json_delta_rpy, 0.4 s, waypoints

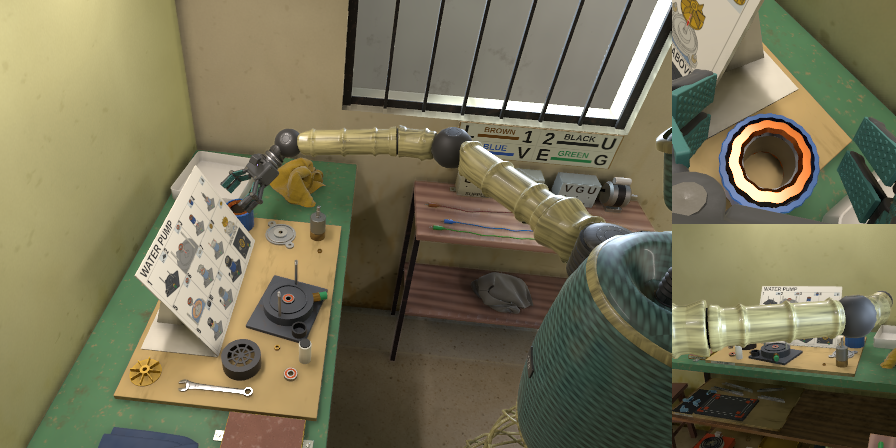R 1020 -433 125, 53 63 -56, 77 -64 0, 104. Base. Camera 474 679 1065, 16 -75 -65, -97 -24 5

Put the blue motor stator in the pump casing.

{"arm": {"position": {"x": 0.7, "y": -0.7, "z": -38.0}, "rotation": {"roll": 0.0, "pitch": 0.0, "yaw": 0.5}}}
